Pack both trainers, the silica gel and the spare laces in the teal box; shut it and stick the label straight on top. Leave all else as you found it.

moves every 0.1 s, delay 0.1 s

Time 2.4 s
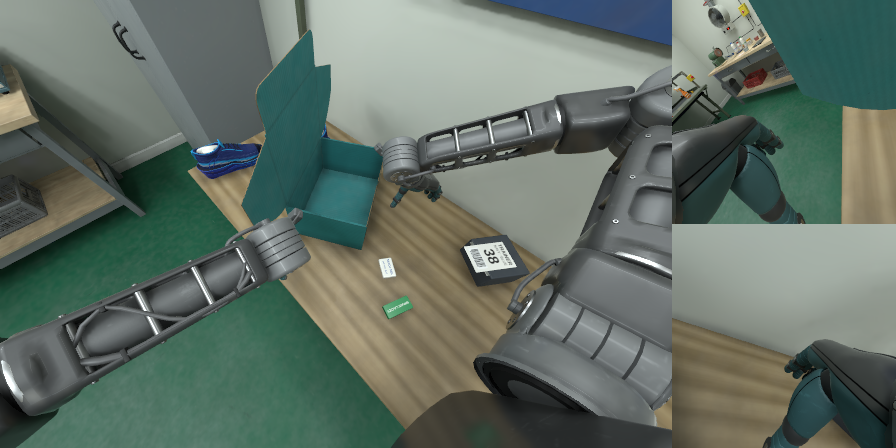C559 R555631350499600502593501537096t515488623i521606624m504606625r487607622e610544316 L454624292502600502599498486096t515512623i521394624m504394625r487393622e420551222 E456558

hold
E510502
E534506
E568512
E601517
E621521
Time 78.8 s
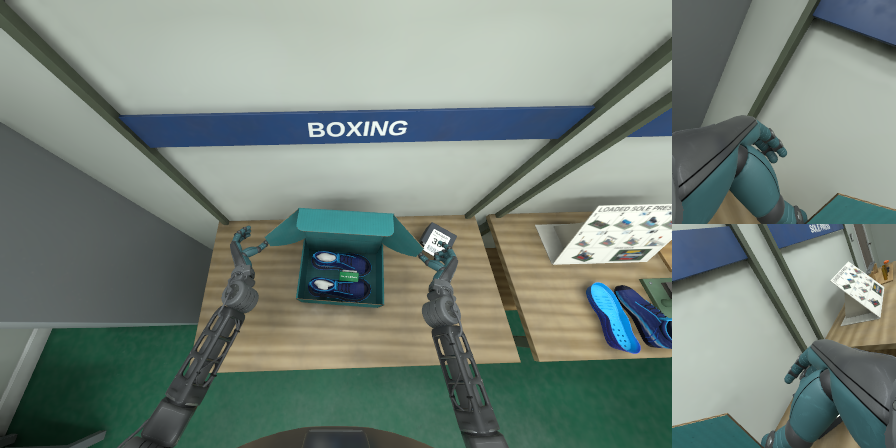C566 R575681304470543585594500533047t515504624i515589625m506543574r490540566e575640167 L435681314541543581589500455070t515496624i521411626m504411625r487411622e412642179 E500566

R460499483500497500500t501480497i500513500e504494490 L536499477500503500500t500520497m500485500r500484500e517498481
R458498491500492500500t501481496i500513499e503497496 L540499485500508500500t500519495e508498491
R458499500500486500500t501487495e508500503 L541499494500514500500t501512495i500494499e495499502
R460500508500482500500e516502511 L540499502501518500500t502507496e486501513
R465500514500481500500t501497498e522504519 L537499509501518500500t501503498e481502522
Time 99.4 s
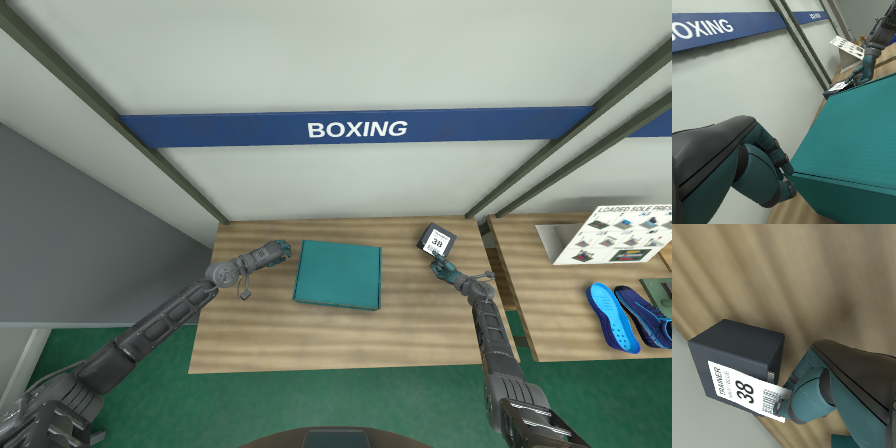C566 R600724314449500586500600500000t515542625i517552626m506544568r490540560e591644207 L454696303527594521427534441008t515465625i521442625m504442625r487441621e378622212 E500566

R490481486m500500497r500501497
R488476485
R484473483500498501500m500500497
R475471482499495502500m500501498r500501499
R466470483497492503500
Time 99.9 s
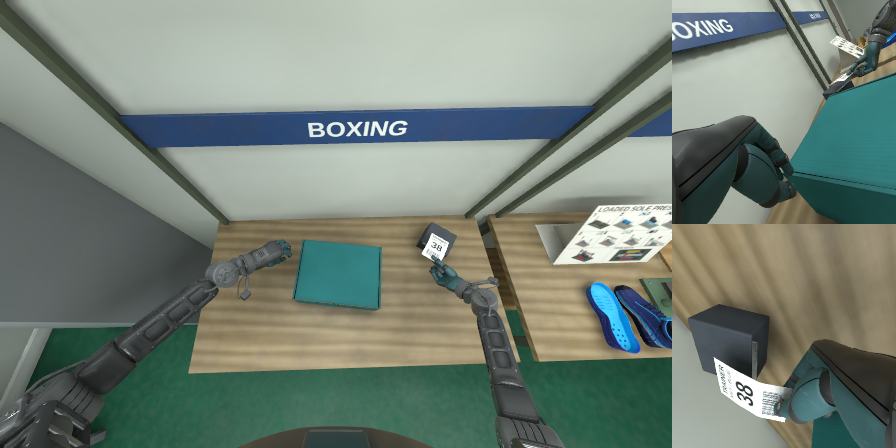C566 R592712305447501585499600498000t515542624i516552626m506544564r490541557e593642189 L454696303527594521427534441008t515465625i521442625m504442625r487441621e378622212 E500566

R458473484496490504500e506492477
R455476485496489505500m500501499r500501499
R453479487496489504500
R452481487495489503500
R450483487494489503500e502497495
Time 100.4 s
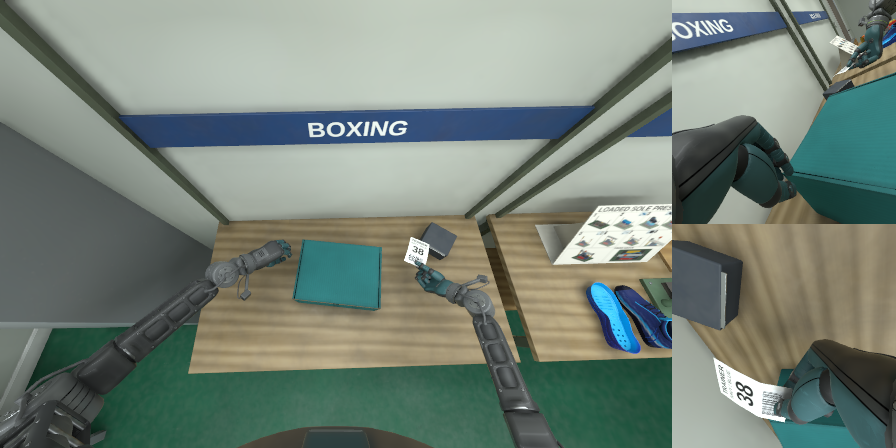C566 R567699297432504573494599489000t515542624i516552626m506545563r490543555e597638180 L454696303527594521427534441008t515465625i521442625m504442625r487441621e378622212 E500566

R449485488494490503500e498500498
R448488489494491503500e496502501
R448490490494492502500e495504504
R448491490494492501500e492506506
R447492490493493501500e489507507
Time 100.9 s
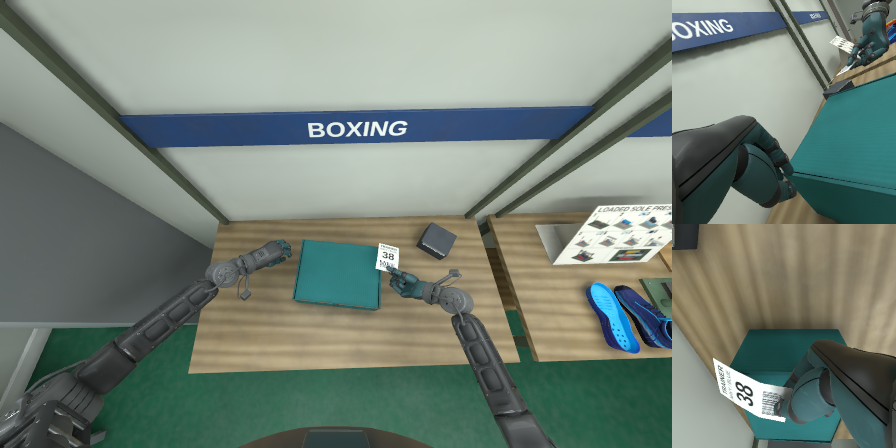C566 R540693290421509561493597477000t515542624i516552626m506545562r490543555e594639180 L454696303527594521427534441008t515465625i521442625m504442625r487441621e378622212 E500566

R447494490492493501500e486508509
R447496489492494501500e483510510
R447497489492494501500e481510511
R449499488492495501500e479510511
R458499491493496500500e481508510
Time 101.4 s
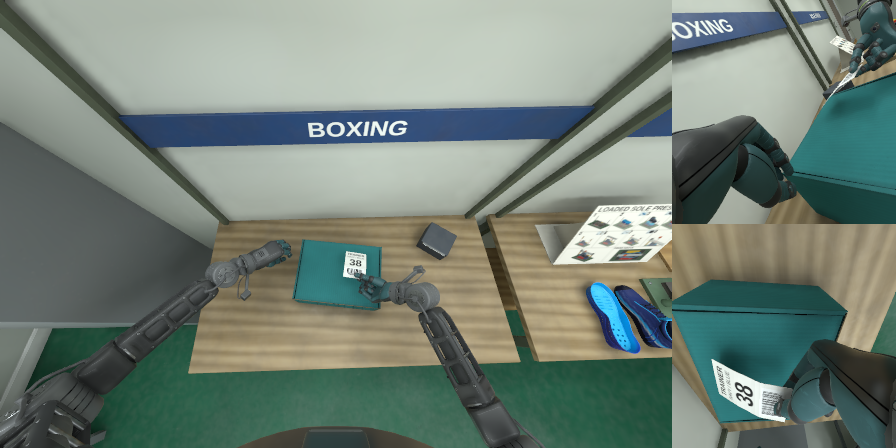C566 R512691284415515551494593463000t515542624i516552626m506545562r490543555e585644185 L454696303527594521427534441008t515465625i521442625m504442625r487441621e378622212 E500566

R469500493495497500500
R484500497
R495500499499499500500
hold
hold
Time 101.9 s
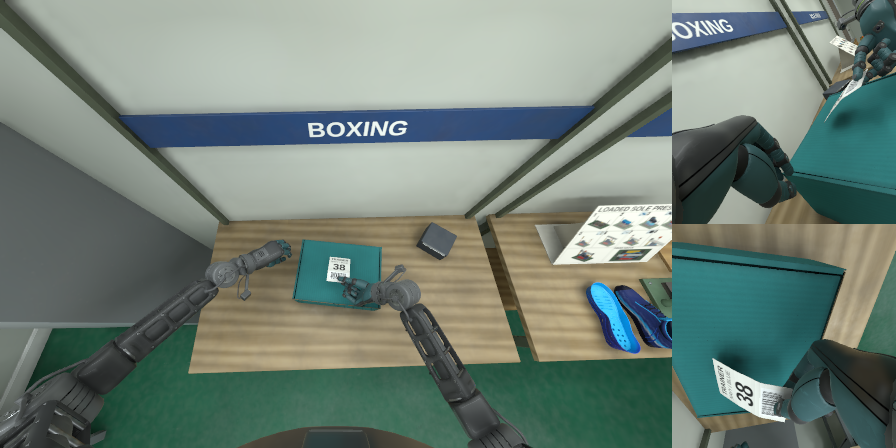C566 R503691282414518547496591458000t515542624i516552626m506545562r490543555e581646187 L454696303527594521427534441008t515465625i521442625m504442625r487441621e378622212 E500566

R500504500496500500500
R500509501491500501500
R501512503487500501500t503513495
R502515503485500501500
R501516502484500502500
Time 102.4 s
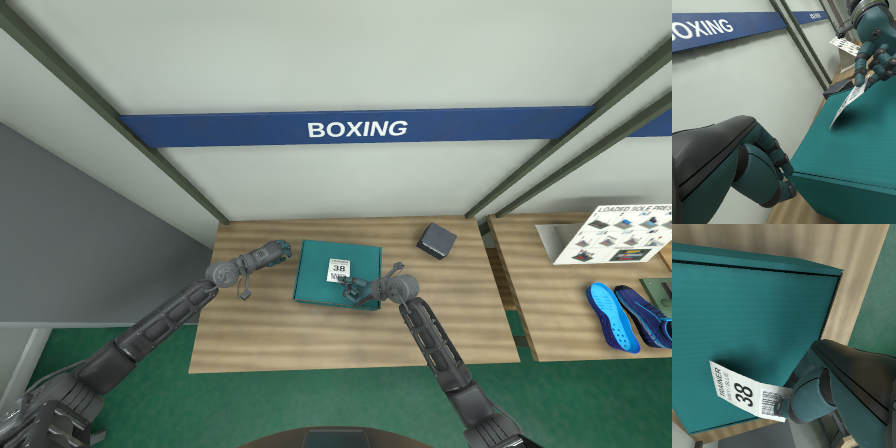C566 R504696282414525544495582443000t515542624i516552626m506545562r490543555e580647193 L454696303527594521427534441008t515465625i521442625m504442625r487441621e378622212 E500566

R501515502484499502500
R501512502486499501500
R501509502490500501500e493502513
R500505500494500501500e494501506
R500502500498500500500
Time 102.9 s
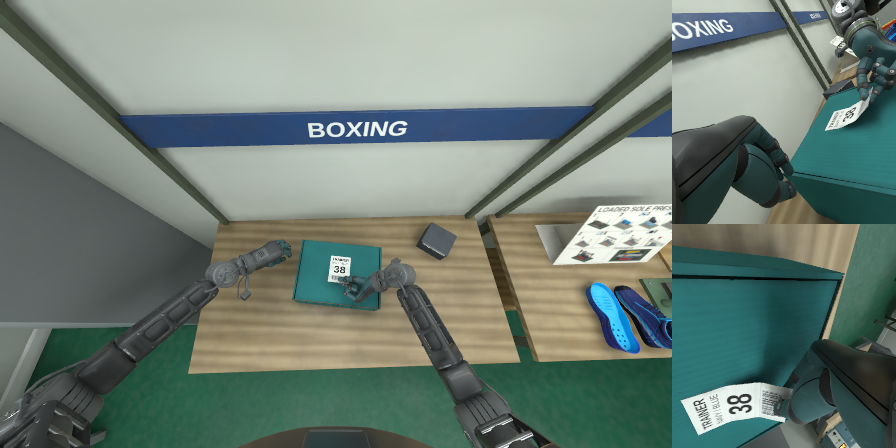C566 R504702283413531537493568427000t515542624i516552626m506545562r490543555e577648201 L454696303526594521427534441008t515465625i521442625m504442625r487441621e378622212 E500566

hold
hold
L514498500501502500500
L530497500502504499500
L546495500502506499500
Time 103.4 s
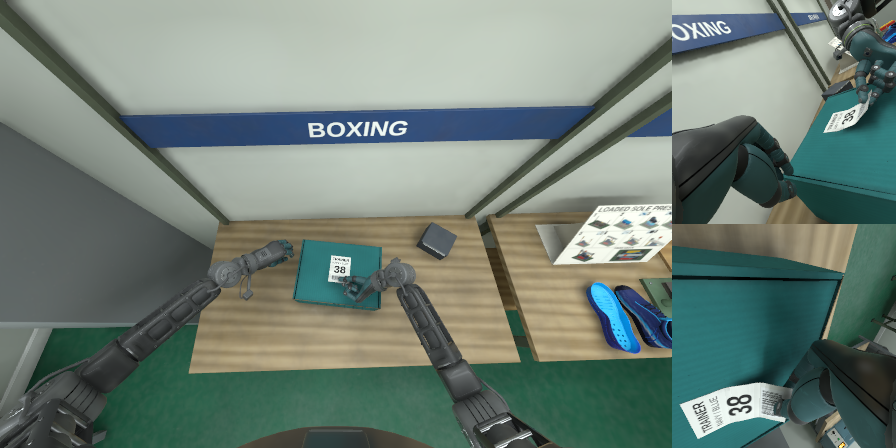C566 R504702283413531537494568427000t515542624i516552626m506545562r490543555e577648201 L460696303528594522426535443008t515465625i521442625m504442625r487441621e380624213 E500566

L552495500502507499500
L557495501502508499500
L558498501501507499500
L558501501500506500500
L556506502500504500500
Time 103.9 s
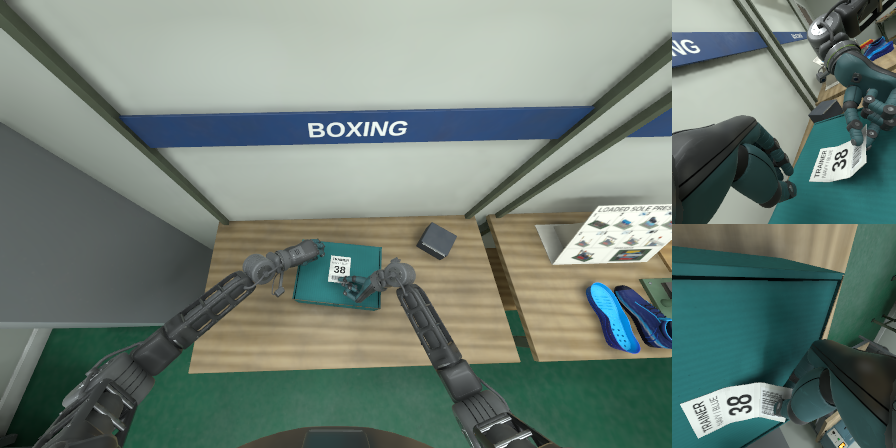C566 R504702283413532537494568427000t515542624i516552626m506545562r490543555e577648201 L489694303531593520420537454008t515465625i521442625m504442625r487441621e396636220 E500566

L549514502498502501500e540518513
L540520501497500502500e536514511
L525521501
L511519500
L502516500
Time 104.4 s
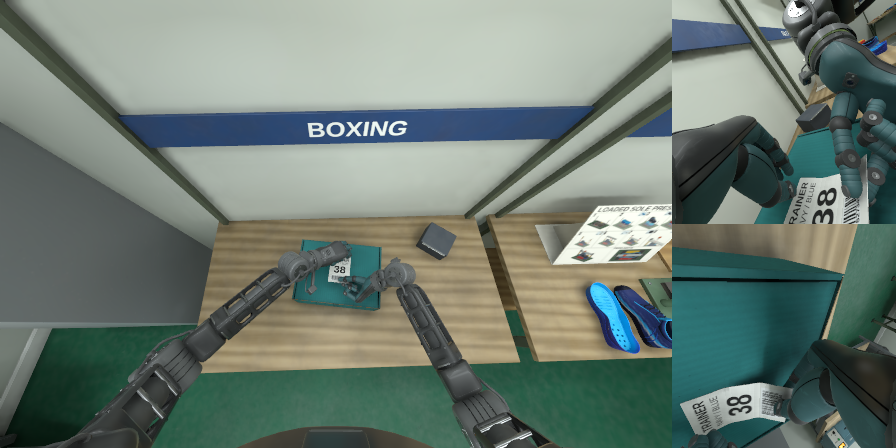C566 R504702283413532537494568427000t515542624i516552626m506545562r490543555e577648201 L506703304530594517418534454008t515464625i521442625m504442625r487441621e411642225 E500566

L500514500
L500509500
hold
Lt499502500
hold
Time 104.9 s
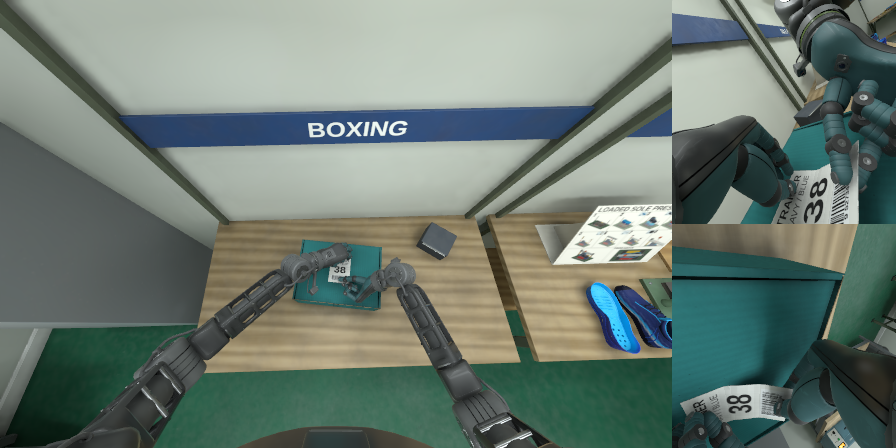C566 R504702283413532537494568427000t515542624i516552626m506545562r490543555e577648201 L507707304530594517418535454006t516463624i521442625m504442625r487441621e413642225 E500566

Lt499503501
R500500502 Lt498504501
R500500504t503510497i502490497
R500500504t501503499i501496499
Rt500499500i500501500 Lt498505501
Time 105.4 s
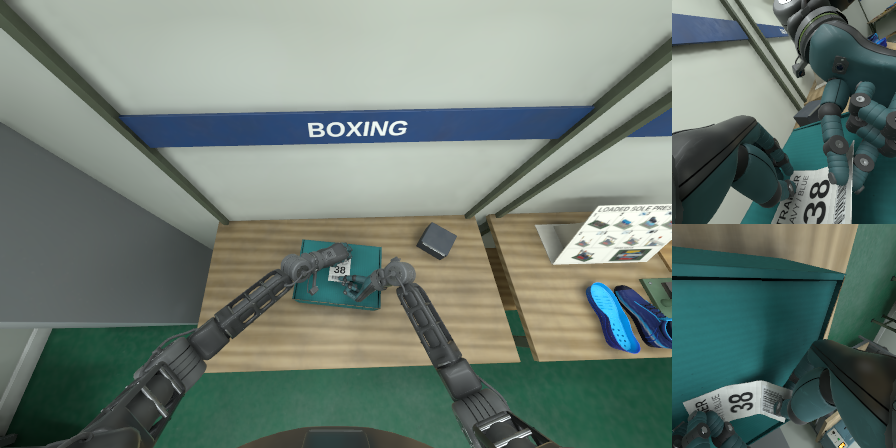C566 R504702284413532537494568427000t515541625i517552626m506545562r490543555e577648202 L507707304530594517418535454006t516463624i521442625m504442625r487441621e413642225 E500566

Rt499497500i499503500
Rt499495500i499505500 Lt498505501
Rt499491499i498513499m500499505r500498505 Lt498505501
Rt500491499i498515498m500499506r500499505
Rt500495500i498516497m500500506r500499505 Lt498506501
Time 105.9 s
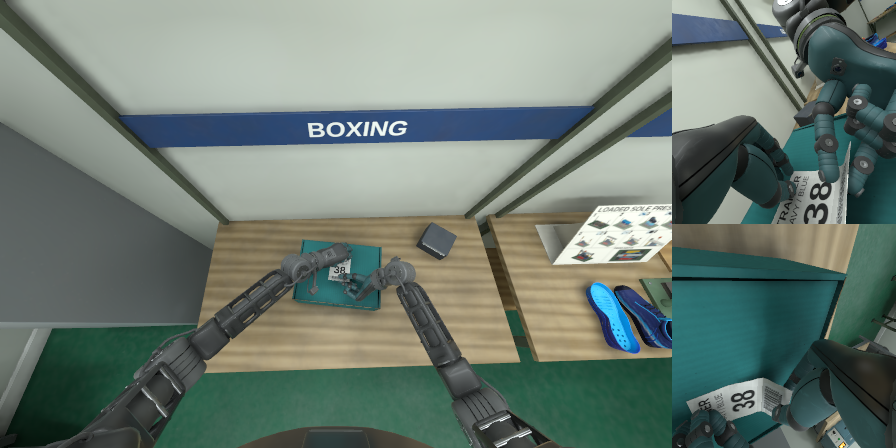C566 R504702284413531537493568427005t514532624i515560625m506545566r490541559e577648202 L507707304530594517418535454007t515464624i521442625m504442625r487441621e413642225 E500566

Rt501499500i499512498m500498505r500499506
Ri499508500m500499505
Rm500499504r500499504
Rt500501500i499501501r500500502
Ri499499502m500500502 Lt497505502
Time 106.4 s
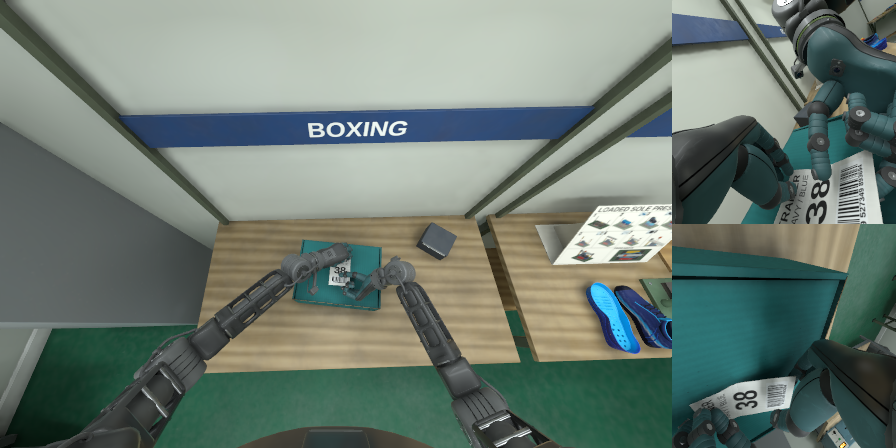C566 R504702285413531537493568427010t515531624i515570624m506543573r490540565e577648202 L507707304530594517418535454008t516465624i521442625m504442625r487441621e413642225 E500566

Ri499498502
Ri500497502
Ri500496501 Lt497505501
Ri500496500
Ri500496499
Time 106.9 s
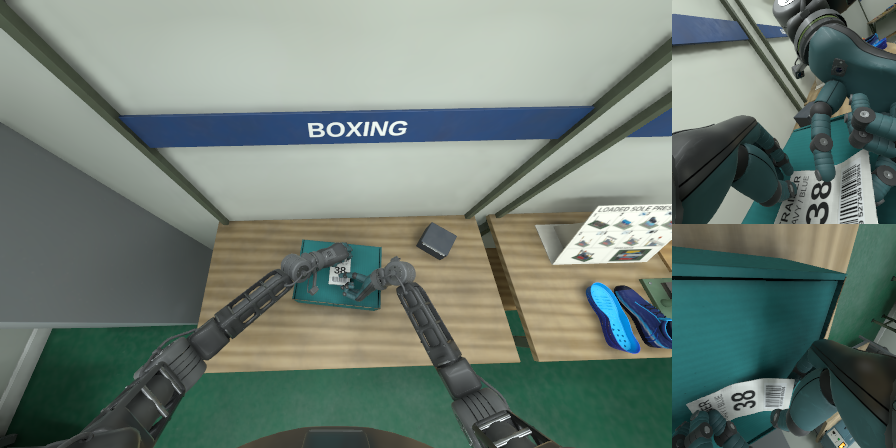C566 R504702284413531537494568427007t515532624i515565626m506543574r490540566e577648202 L507706304530594517418535454007t516464625i521442625m504442625r487441621e413642225 E500566

Lt496506501
Ri500498500
hold
hold
hold
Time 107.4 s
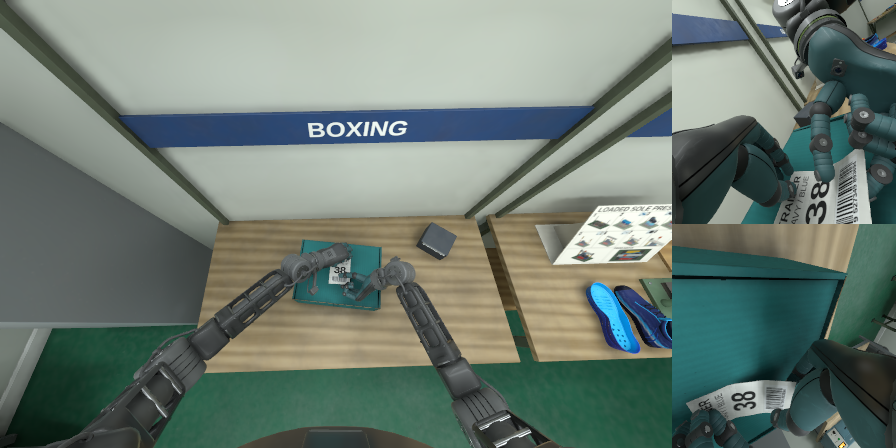C566 R504702284413531537494568427006t515532624i515562626m506543574r490540566e577648202 L507706304530594517418535454007t515464625i521442625m504442625r487441621e413642225 E500566

R500500498 Lt496507501
R500499495
R499499492 Lt496507500
R499500491
R499500491
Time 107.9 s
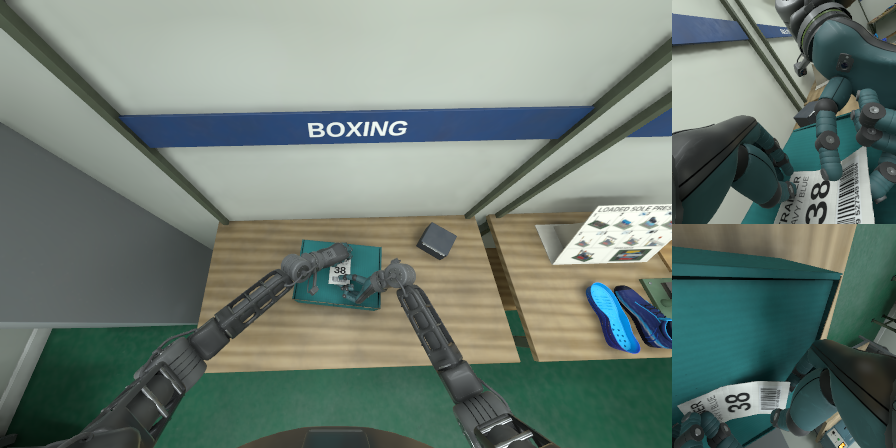C566 R504702281413532537494568427006t515532624i515562626m506543574r490540566e577648200 L507707304530594517418535454008t515465624i521442625m504442625r487441621e413642225 E500566

R499499491
R499498490
R499498489 Lt496506502
R499497488
R498496487 Lt497506502
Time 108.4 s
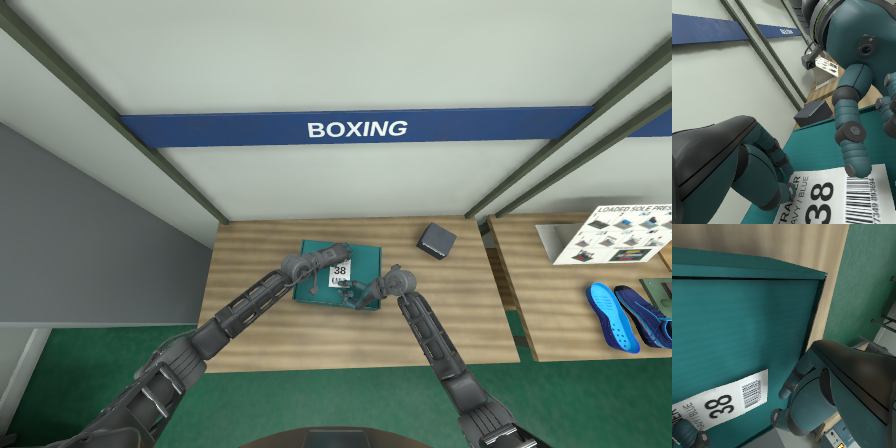C566 R504701276413532537494568427006t515532624i515562626m506543574r490540566e579647195 L507706304530594517419535454008t515465624i521442625m504442625r487441621e413642225 E500566

R498496485e500498485
R498496485
R498498490
hold
hold
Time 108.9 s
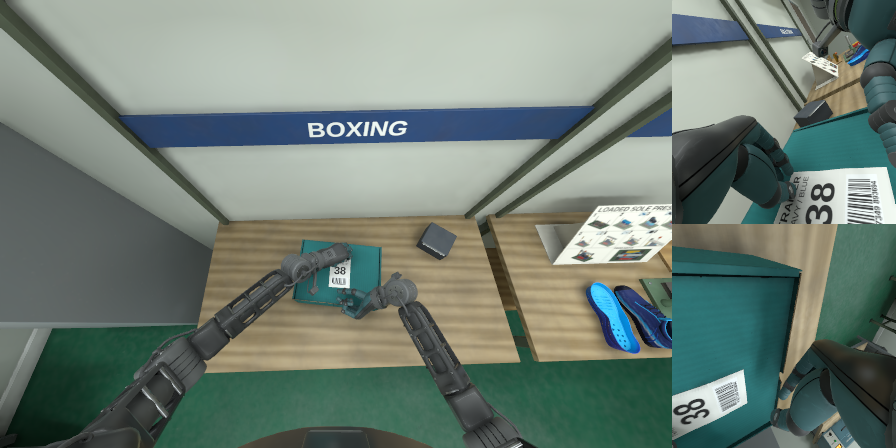C566 R503700270413532537493568427006t515532624i515562626m506543574r490540566e579646190 L507706304530594517418535454008t515465624i521442625m504442625r487441621e413642225 E500566

R500499500
hold
R502499500 L498502499
R511496499 L498497498
R522491498t500494500i500506500 L498491494
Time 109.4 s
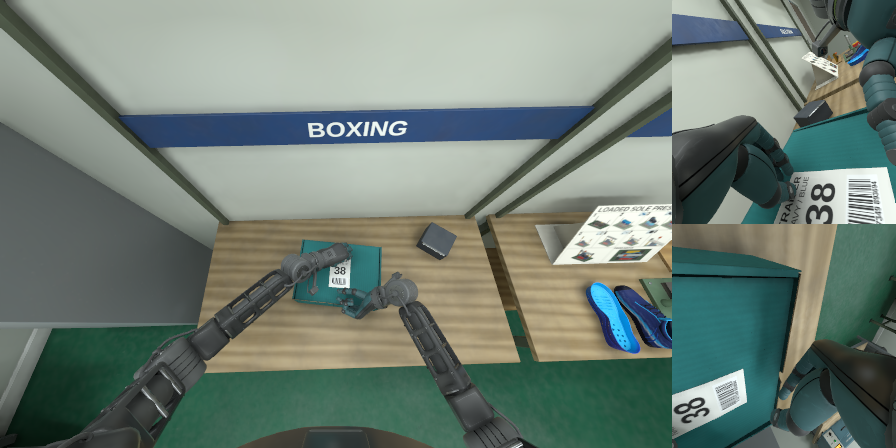C566 R504699270413531537493568427006t515532624i515562626m506543574r490540566e581646189 L507706304530594517418534454011t513467625i521442625m504442625r487441621e412642225 E500566

R532488498t500492500i500508500 L498491483
R538488499t500493500e521492492 L497497475t502497499
R543492505e520492497 L497509477t503495499
R546496511e520493504 L499516488t503495499
R548500518e519494510 L500514496
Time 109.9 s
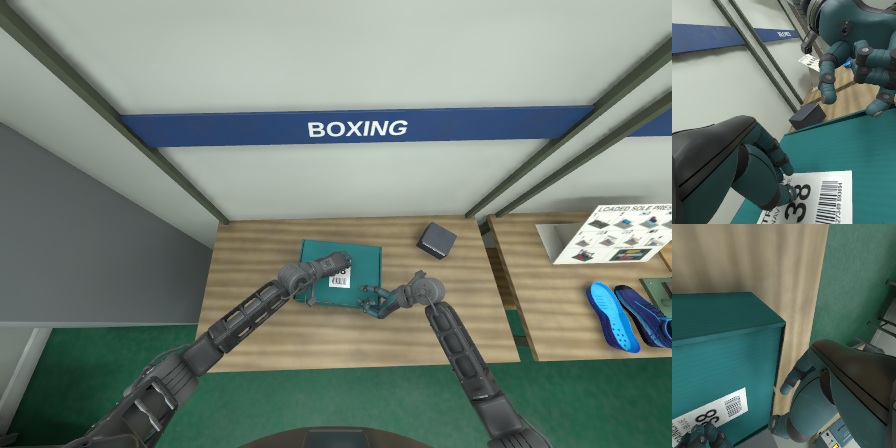C566 R525694272413532537493568427017t515524624i515569626m506543574r490540566e592642188 L506707295530594517419535454008t514465624i521442625m504442625r487441621e410643218 E500566

R548503519e517496513
R547504519e515496515 L500498496
R545503519e514496515 L500489493t500505502
R537502515 L499488484
R526502511 L497495476t500501500e491499480
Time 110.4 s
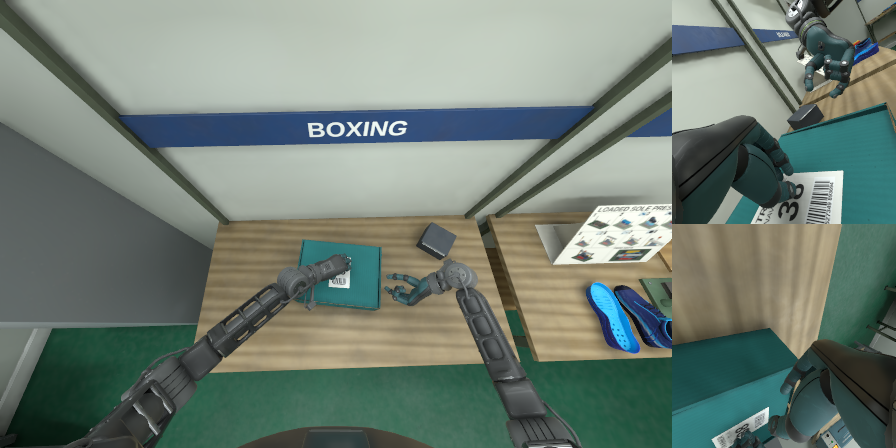C566 R548695282413531537493568427017t515524624i515569626m506543574r490540566e599640195 L505704292530594517418535454009t515466625i521442625m504442625r487441621e408643214 E500566

R514501505 L497509477
L498517488
R500500501 L500514496t500499500
L500507498
Lt500504501
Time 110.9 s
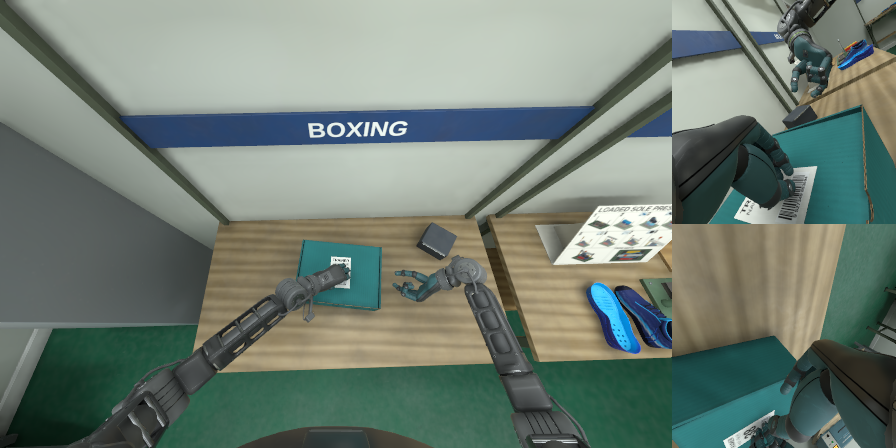C566 R552696283413531537494568427017t515524624i515569626m506543574r490540566e601639196 L504708285530594517418535454003t515460623i521442625m504442625r487441621e407643210 E500566

Lt500506502
L501503499t500507502
L501493499t500508503
L498482500t500515502i500494500m500494500r500494500
L487475504500500500500t500522500i500484500m500486499r501487500e485494499
L473475508t500514499m500486500e473487504
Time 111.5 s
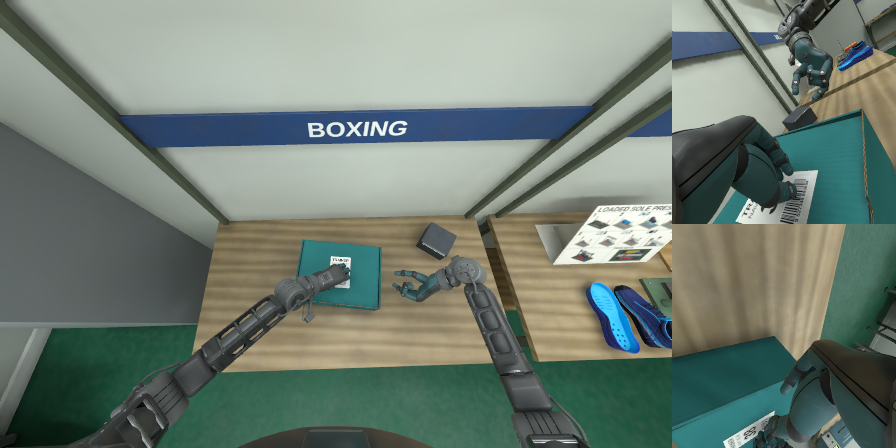C566 R552696283413532537494568427017t515524624i515569626m506543574r490540566e601639196 L504703285530594517418535454016t515470625i521439625m504439625r487438621e404642209 E500566

L460482512m500490500r500489500e465480509
L453490513t500501500e461475512
L449495515t500499500m500498500e460471514
L448496515
L448495515
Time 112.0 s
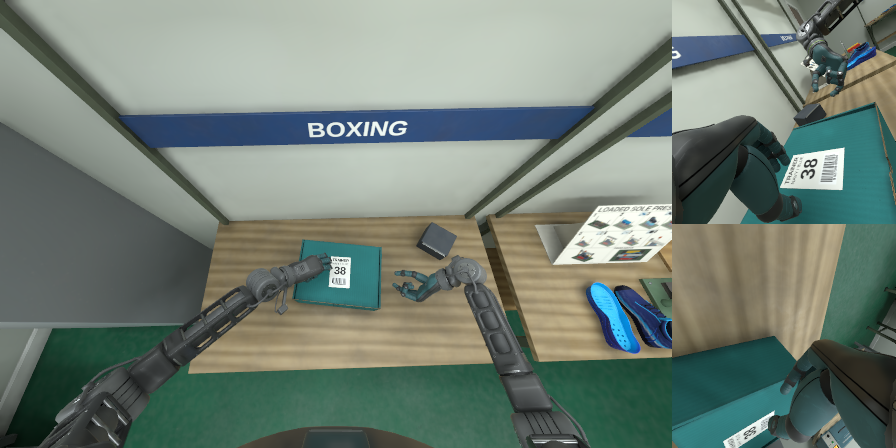C566 R552696283413532537494568427017t515524624i515569626m506543574r490540566e601639196 L481696292530594517418534454040t515481624i521426625m504426625r487425621e385629214 E500566

L448495515
L449495515
L451495514
L460496512
L471498508
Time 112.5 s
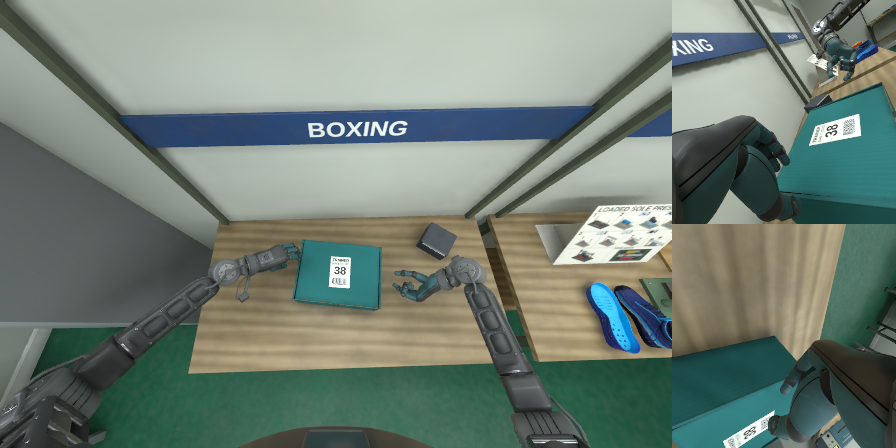C566 R552696283413532537494568427017t515524624i515569626m506543574r490540566e601639196 L454693299530594517418534454040t515481624i521426625m504426625r487425621e376620213 E500566

L485499504
L494500501
hold
hold
R506494496t500494500i500506500 L494494498t500506500i500494500m500494500r500495500
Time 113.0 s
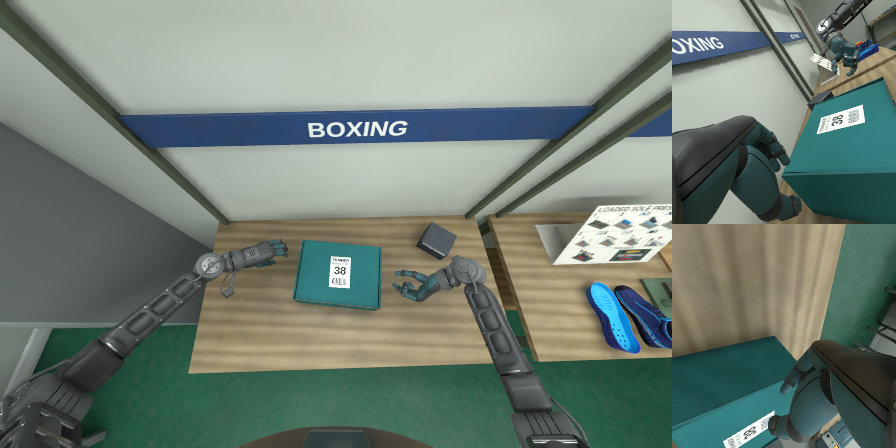C566 R552696283413532537494568427017t515524624i515569626m506543574r490540566e601639196 L448693301530594517418534454040t515481624i521426625m504426625r487425621e375619212 E500566

R512487493t500482500i500518500 L487487495t500518500i500482500m500482500r500483501
R516484490t500471500i500528500 L483484494t501526500i500472500m500476501r500475501
R517483491t501474500i500525499 L483483494t501522500i500479500m500476500r500477500
R517483490t500482499i500517498 L482483494t500515498r500486499
R516482491t500491499 L481483494t500506499i500497499
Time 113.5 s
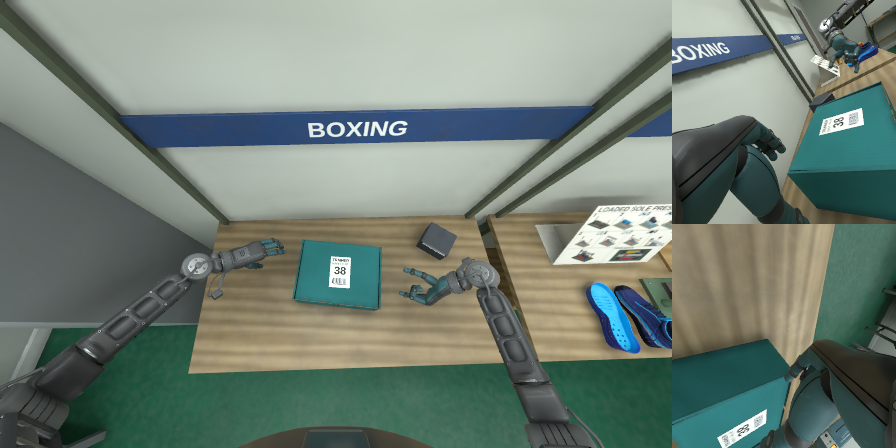C566 R559689279413532537494568427061t515495625i515598626m506543574r490540566e606635191 L441686298530594517418534454093t516507625i521398626m504399626r487399622e369611208 E500566

R515484491i500504499e507493489 L483484494
R514486492e505495491 L485486495t500501500
R508492495 L491492497i500497499
hold
R500499501
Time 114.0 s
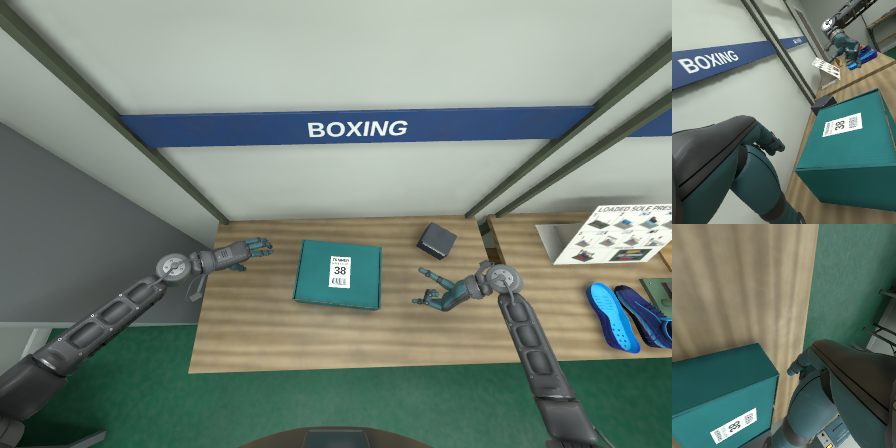C566 R565682275413532537494568427069t515490624i515604624m506543574r490540566e609633187 L434679296530594517418534454096t515511624i521399626m504395626r487396622e365604206 E500566

hold
hold
hold
hold
hold
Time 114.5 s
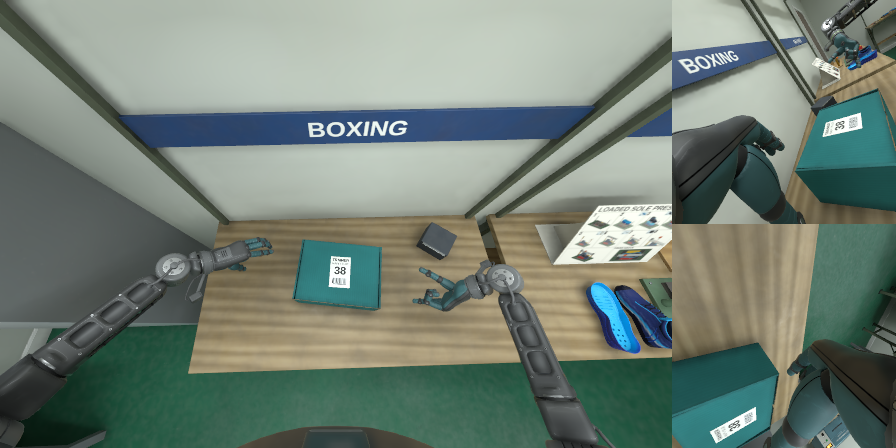C566 R565682275413532537494568427069t515489623i515604624m506543574r490540566e609633187 L434679296530594517418534454096t515511624i521398625m504395626r487396622e365604206 E500566

hold
hold
hold
hold
hold
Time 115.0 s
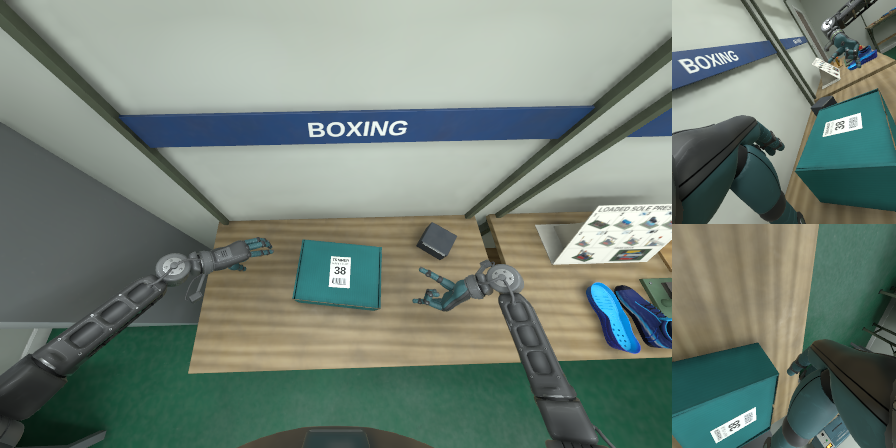C566 R565682276413532537494568427069t515489623i515604624m506543574r490540566e609633187 L434679296530594517418534454096t515511624i521398625m504395626r487396622e365604206 E500566

done
